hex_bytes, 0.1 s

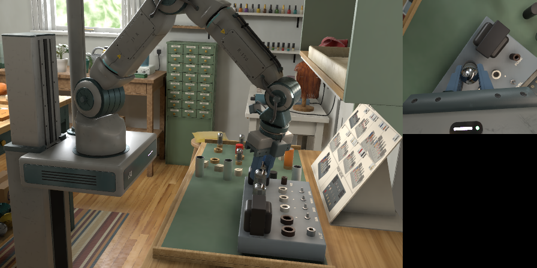R 165 388 1004, -14 97 21, 84 0 55, 28. Base. Camera 496, 1 28 96, 100 -4 0

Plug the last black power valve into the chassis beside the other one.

800800800800800800FEF800800800
